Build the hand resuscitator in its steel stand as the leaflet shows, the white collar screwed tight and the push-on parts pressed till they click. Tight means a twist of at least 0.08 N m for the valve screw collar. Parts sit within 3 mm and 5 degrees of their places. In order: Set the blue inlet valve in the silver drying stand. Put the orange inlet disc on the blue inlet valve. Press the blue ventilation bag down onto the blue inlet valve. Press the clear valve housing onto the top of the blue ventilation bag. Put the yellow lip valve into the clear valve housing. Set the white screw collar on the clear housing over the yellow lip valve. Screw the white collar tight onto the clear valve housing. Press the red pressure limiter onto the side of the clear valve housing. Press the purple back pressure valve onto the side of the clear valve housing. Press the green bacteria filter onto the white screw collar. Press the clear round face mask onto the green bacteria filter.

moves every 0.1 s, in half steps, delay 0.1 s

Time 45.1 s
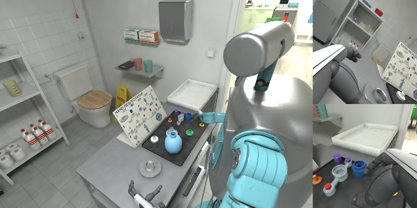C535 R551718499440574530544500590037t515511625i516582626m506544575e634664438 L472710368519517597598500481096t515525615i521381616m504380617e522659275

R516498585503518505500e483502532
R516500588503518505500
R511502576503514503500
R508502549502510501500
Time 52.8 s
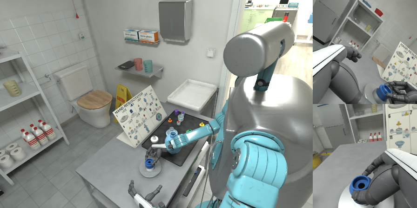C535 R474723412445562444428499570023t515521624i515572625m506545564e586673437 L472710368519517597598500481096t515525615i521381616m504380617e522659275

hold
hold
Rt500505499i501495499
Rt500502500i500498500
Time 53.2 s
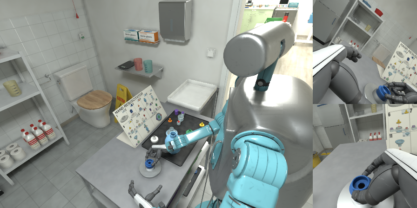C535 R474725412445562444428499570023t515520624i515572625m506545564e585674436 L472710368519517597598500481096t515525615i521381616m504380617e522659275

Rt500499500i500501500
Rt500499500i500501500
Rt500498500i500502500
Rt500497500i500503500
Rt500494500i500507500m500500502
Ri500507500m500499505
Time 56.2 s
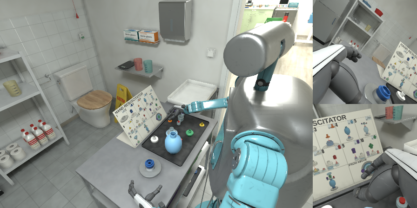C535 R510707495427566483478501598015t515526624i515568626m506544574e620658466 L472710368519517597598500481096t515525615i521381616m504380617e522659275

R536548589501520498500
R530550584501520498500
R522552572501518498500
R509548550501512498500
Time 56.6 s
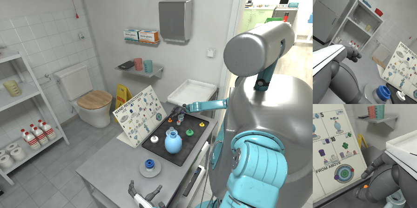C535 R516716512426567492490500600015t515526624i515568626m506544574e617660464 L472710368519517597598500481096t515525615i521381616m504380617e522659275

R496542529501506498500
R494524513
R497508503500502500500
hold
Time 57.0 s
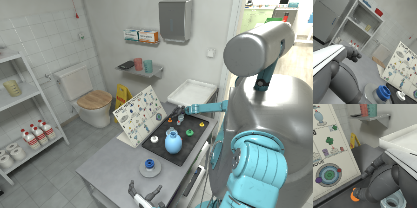C535 R517724520426567497496500600015t515526624i515568626m506544574e610664462 L472710368519517597598500481096t515525615i521381616m504380617e522659275

hold
R493512499
R486524498t500503500i500496500
R480530499t500504499i500495499
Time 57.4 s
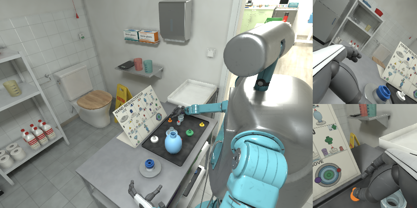C535 R517725519426567497496500600015t515526624i515568626m506544574e609664461 L472710368519517597598500481096t515525615i521381616m504380617e522659275

R482530500t501508499i501492498m500500497
R484528500t500501500i500498500m500500501
R489522498t500502500i500496500m500500499
R493512499t500499501i500502501m500500502
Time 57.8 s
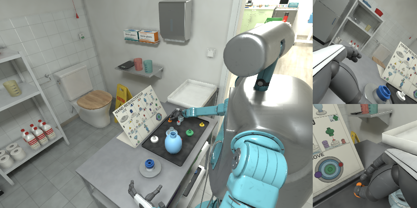C535 R513732519426567497496500600006t516531624i516562625m506543573e601667458 L472710368519517597598500481096t515525615i521381616m504380617e522659275

Ri500502500m500500501
R500500500
Rt500503500i500497500
Rt500506500i500496500
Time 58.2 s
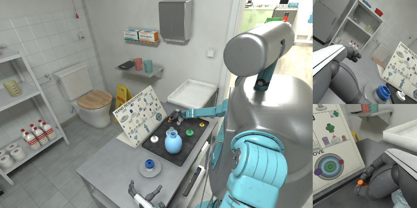C535 R512733519426567497496500600008t515530625i516563625m506543574e598667458 L472710368519517597598500481096t515525615i521381616m504380617e522659275

Ri500495500
Rt500505500i501495500
Rt500502499i500499499
Rt500505498i501495498m500500498
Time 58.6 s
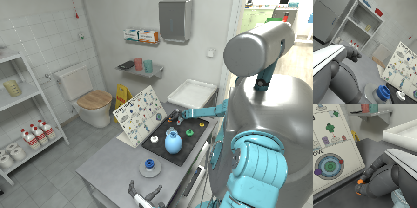C535 R512733519426567497496500600002t516535625i516559626m506543574e599667457 L472710368519517597598500481096t515525615i521381616m504380617e522659275

Rt500507498i501494498m500500497
Rm500500497
Rm500500497
Rm500500497
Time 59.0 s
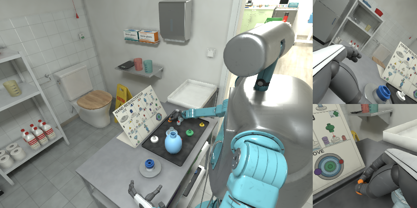C535 R512733519426567497496500600000t515536624i516559625m506544572e599667457 L472710368519517597598500481096t515525615i521381616m504380617e522659275

Rm500500497
R498496499
R495478490500498500500m500500497
R490458478500494500500e540484524
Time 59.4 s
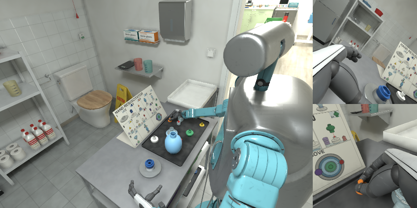C535 R512732519426567497496500600000t515536625i516559625m506544568e599667458 L472710368519517597598500481096t515525615i521381616m504380617e522659275

R482446453500488500500t501506498m500500497e549482526
R476444429500484500500
R471448417500482500500
R467450413500480500500
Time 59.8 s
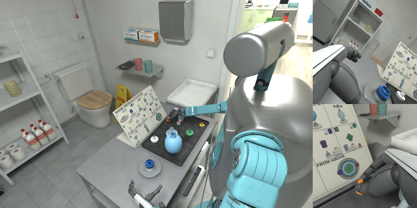C535 R507720505427567490486500599000t516536624i516559625m507544565e609664462 L472710368519517597598500481096t515525615i521381616m504380617e522659275

R467452413500480500500
R468454412500480500500e509490511
R468456412499480502500e502490513
R467456413499480502500
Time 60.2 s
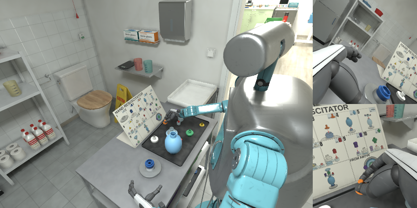C535 R501711488429567481473499596000t516536624i516559625m507544565e612663463 L472710368519517597598500481096t515525615i521381616m504380617e522659275

R466462410500480500500
R466466407500480500500
R463474405499480502500
R463480405499480502500e468510494
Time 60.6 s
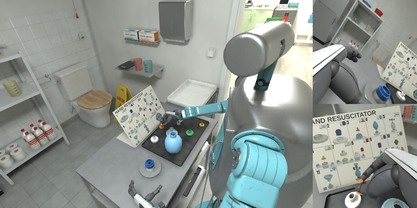C535 R493703465432567469458499591000t516536624i516559625m507544565e608664462 L472710368519517597598500481096t515525615i521381616m504380617e522659275

R465486403498480499500
R463492405500480500500
R463498402500480500500
R463504402500480500500
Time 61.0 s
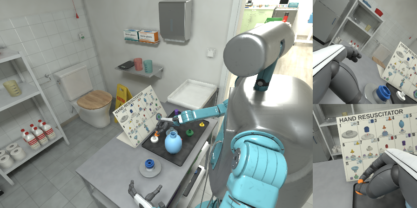C535 R485701444438567460445500584000t516536624i516559625m507544565e600667457 L472710368519517597598500481096t515525615i521381616m504380617e522659275

R463506402500480500500e455512472
R463510405500480500500e454510471
R466518410500482500500e456512465
R470530416499484502500e460512463
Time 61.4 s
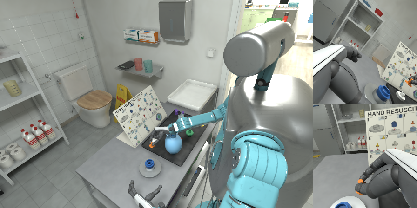C535 R478702425443567452435500576000t516536624i516559625m507544565e593669452 L472710368519517597598500481096t515525615i521381616m504380617e522659275

R477544435499486502500e469508465
R484552457500490500500
R493550478
R497542492498498499500
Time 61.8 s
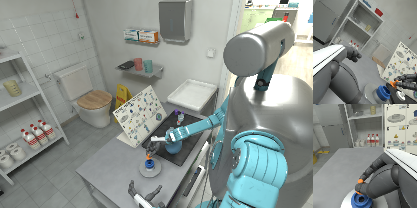C535 R474713412448567447429499570000t516536624i516559625m507544565e585672443 L472710368519517597598500481096t515525615i521381616m504380617e522659275

R500526500
R500508500500500500500
hold
hold
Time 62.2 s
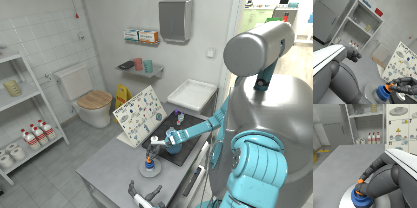C535 R474716412448567447428500570000t516536624i516559625m507544565e585672442 L472710368519517597598500481096t515525615i521381616m504380617e522659275

R501506498
R501510496
R501512496
R501514498
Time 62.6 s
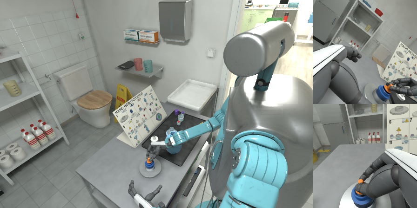C535 R474718412448567447428500570000t516536624i516559625m507544565e585672441 L472710368519517597598500481096t515525615i521381616m504380617e522659275

R501516498
R500516500
R500512500
hold
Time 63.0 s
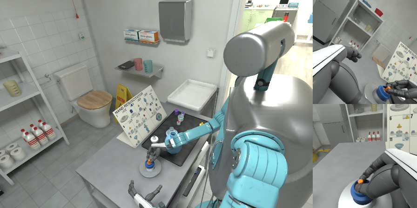C535 R474721412448567447428500570000t516536624i516559625m507544565e585673439 L472710368519517597598500481096t515525615i521381616m504380617e522659275

hold
hold
Rt501503499i500497499
Rt500501500i500499500
Rt500499500i500501500
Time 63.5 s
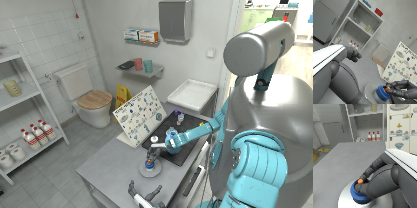C535 R474721411448567447429500570001t516536624i516559625m507544565e585673439 L472710368519517597598500481096t515525615i521381616m504380617e522659275

Rt500498500i500502500
Rt500498500i500502500
Rt500497500i500503500
Rt500497500
hold
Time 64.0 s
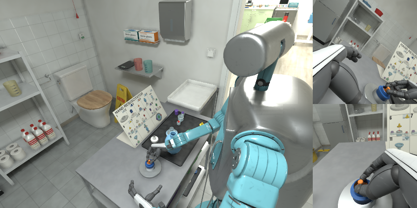C535 R474721411448567447429500570005t516533624i516562626m507544565e585673439 L472710368519517597598500481096t515525615i521381616m504380617e522659275

hold
hold
R503494503t500498500
R508480509
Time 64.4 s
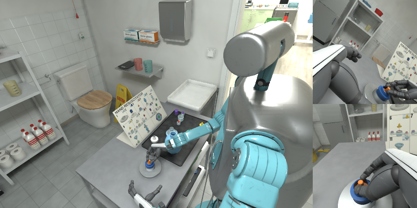C535 R474721412448567447429500570007t516531624i516563626m507544565e585673439 L472710368519517597598500481096t515525615i521381616m504380617e522659275

R512470513m500500502
R512470513m500501504
R509480508i499501500m500500504
R503490503m500500504
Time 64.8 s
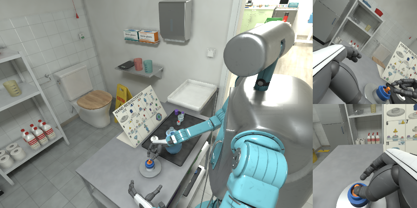C535 R477715414448567447429500570009t516530624i516563626m507544568e588672443 L472710368519517597598500481096t515525615i521381616m504380617e522659275

Rm500501503
Rm500500502
Rm500500502
Rt499498500i500503500m499500502
Rt499483503i499521500m499503512
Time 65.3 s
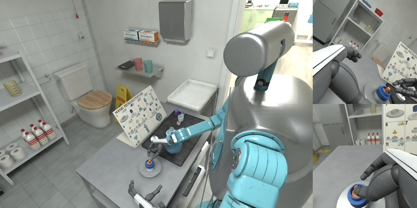C535 R477715414448567447429500570009t516530624i515564626m507544571e588672444 L472710368519517597598500481096t515525615i521381616m504380617e522659275

Rt498461499i500539496m498525536
Rt499447488i502554485m497563540
Rt500453481i503541484m498578521
Rt500471484i504523488m500557501
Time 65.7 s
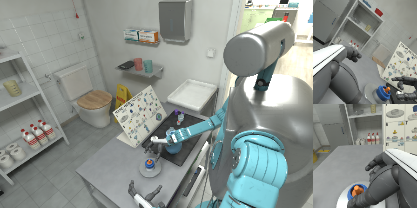C535 R477715414448567447429500570078t514493624i515604622m504569610e588672444 L472710368519517597598500481096t515525615i521381616m504380617e522659275

Rt501487490i505511492m501527493
Rm501511495
Rt501498497
R510490506500502500500t500505505i500495505m500496504e508498512
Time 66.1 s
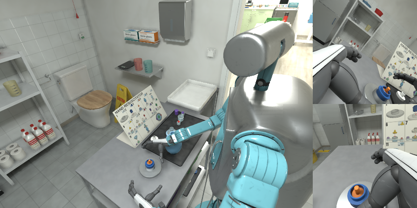C535 R477715414448567447429500570096t515464607i521629607m504629609e588672444 L472710368519517597598500481096t515525615i521381616m504380617e522659275

R524470518500504500500t500505505i500490509m500495504
R542452528500508500500i500495504m500495504
R555440537501512498500t500504503i500494504m500495504
R563438544501512498500i500497502m500495504
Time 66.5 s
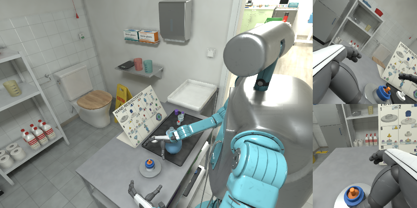C535 R483707419446567450432500573096t515469612i521622614m504624613e597671449 L472710368519517597598500481096t515525615i521381616m504380617e522659275

R566440546501512498500e564482539
R570448550500514500500t500503501e568478538
R575458554500514500500t500500499i500499500
R579476555501514498500t500502501i500497502m500498501
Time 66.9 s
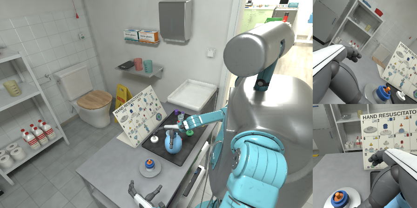C535 R497695429441568456440500580096t515473614i521619616m504620617e612666457 L472710368519517597598500481096t515525615i521381616m504380617e522659275

R581494556501514498500t500501500i500499500m499500500
R579512555501514498500t501504502i500498501m500499500
R573526553501514498500t500500501i500502499m500501500e573460507
R553534540501510498500e551472499
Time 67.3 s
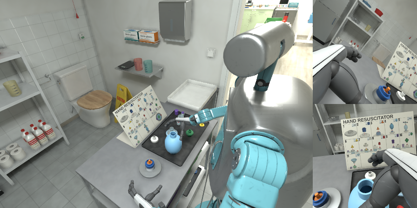C535 R513694440439569462447500585096t515475615i521617617m504619617e625660459 L472710368519517597598500481096t515525615i521381616m504380617e522659275

R523538520500506500500e522496484
R502532504
Rt500500499
hold
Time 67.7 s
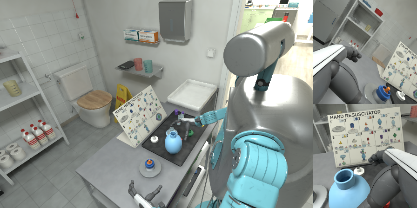C535 R519702446437569465451500587096t515474616i521619616m504620617e632658457 L472710368519517597598500481096t515525615i521381616m504380617e522659275

hold
hold
R490514494
R482530487t500502502i500497502m500497502
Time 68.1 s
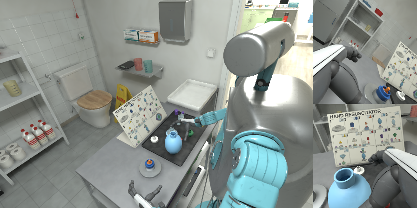C535 R519702446437569465451500587096t515474615i521619616m504620617e632658457 L472710368519517597598500481096t515525615i521381616m504380617e522659275

R476540485t500504503m500498501
R475540483t500507503i500495502m500497501
R478534486t501500500i500498501m500498501
R482526490t500501501i500501500m500499500
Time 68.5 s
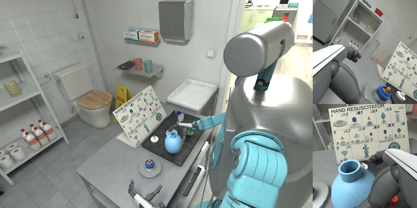C535 R514709443437569465451500587096t515478617i521616618m504618618e627663451 L472710368519517597598500481096t515525615i521381616m504380617e522659275

R488516495t500508503i500494502m500496501
Rt500499499i500499501m500499501
Rt500501500m500501500
Rt500507503i500496502m500498501
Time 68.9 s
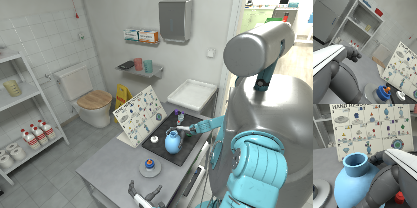C535 R512713441437569465451500587096t515482619i521612619m504615619e624666449 L472710368519517597598500481096t515525615i521381616m504380617e522659275

Rt500498500i500499501m500499502
Rt500500501i500497502m500496503
Rt500500501i500498502m500496503
Rt500504503i500496503m500495503
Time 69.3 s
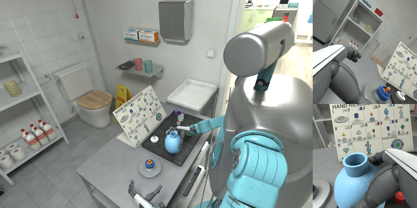C535 R512713441437569465451500587096t515482620i521611621m504613622e624666449 L472710368519517597598500481096t515525615i521381616m504380617e522659275

Rt500505503i500495503m500495503
Rt500506502i500493503m500495502
Rt500502500i500493502m500494501
Ri500499500m500495500
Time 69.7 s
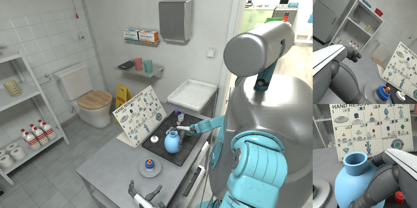C535 R512713441437569465451500587096t515486622i521606624m504607625e624666449 L472710368519517597598500481096t515525615i521381616m504380617e522659275

Ri500501499m500495500
Rt500512504i500494502m500498500
Rt500525506i500485504m500494501
Rt500536506i499477504m500488501
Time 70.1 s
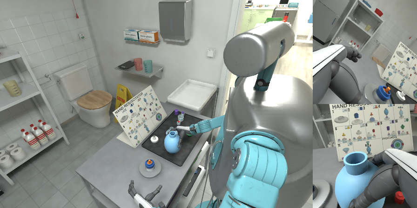C535 R512713441437569465451500587096t516486622i521604624m504604625e624666449 L472710368519517597598500481096t515525615i521381616m504380617e522659275

Rt500537504i499473504m500485501
hold
hold
R500480494
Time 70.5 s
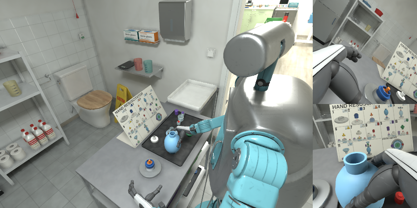C535 R512713441437569465451500587090t515495625i521599626m504600626e624666449 L472710368519517597598500481096t515525615i521381616m504380617e522659275

R496456483498498499500e497492521
R486440461500492500500
R476438439500488500500
R455446432500484500500t503528501
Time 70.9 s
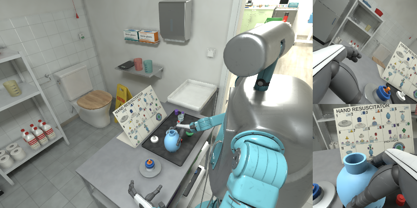C535 R511705437438569463449500586084t514498626i521596627m504598626e623665451 L472710368519517597598500481096t515525615i521381616m504380617e522659275

R437454435500484500500
R422462446500484500500e412522501
R416468454499484502500e405516503
R411472460500484503500e402508500
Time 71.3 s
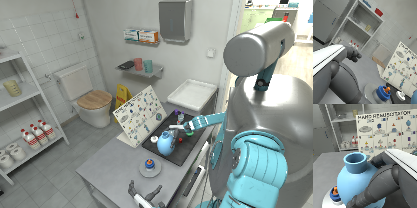C535 R499695423443570457440500580081t514501626i521596627m504597626e609669450 L472710368519517597598500481096t515525615i521381616m504380617e522659275

R409478464502484501500
R414490468500486500500
R426504473500488500500
R453518481499492502500t503525501i499479501m500491500
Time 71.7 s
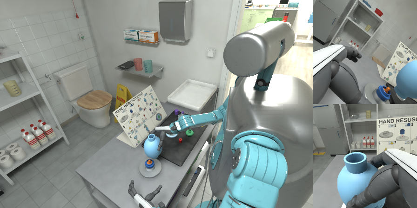C535 R480691415447569451431500573081t514501626i521596627m504597626e589670449 L472710368519517597598500481096t515525615i521381616m504380617e522659275

R478528492499496502500
R496522499
R502510501
R502502501
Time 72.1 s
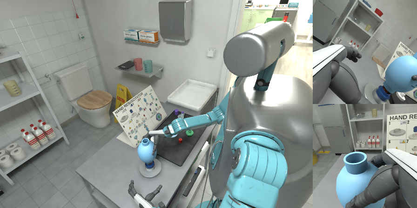C535 R473696412449569448428499570083t516499626i520596627m504597626e583670447 L472710368519517597598500481096t515525615i521381616m504380617e522659275

Ri500480502
R500500500
R503504497
R505508494
R505510494
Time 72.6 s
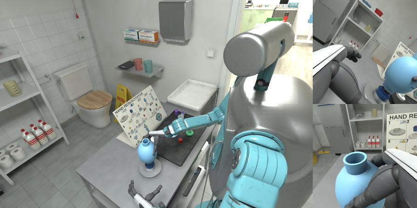C535 R473696412449569448428499570088t516496625i521598626m504599626e583670447 L472710368519517597598500481096t515525615i521381616m504380617e522659275

R503512497t500530502
R501516498
R501518498
hold
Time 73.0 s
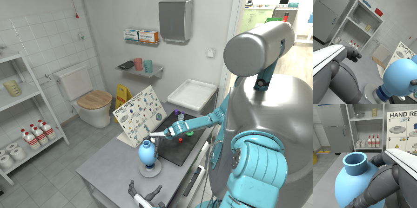C535 R474699411449569448428499570090t516493625i521598626m504599626e584671445 L472710368519517597598500481096t515525615i521381616m504380617e522659275

hold
hold
R500512500
R500522500
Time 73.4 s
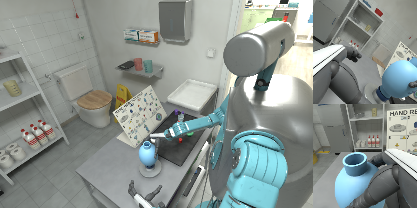C535 R474700411449569449428499570093t515492624i521599626m504600626e585671445 L472710368519517597598500481096t515525615i521381616m504380617e522659275

R503532500
R504540498e500502497
R503538497t498538503m500490501
hold
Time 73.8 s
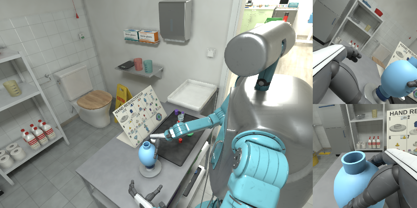C535 R474701412447567448428497570095t520490624i523600626m505601626e585671445 L472710368519517597598500481096t515525615i521381616m504380617e522659275

hold
R501524498
R501512498
R498502499 L497500500
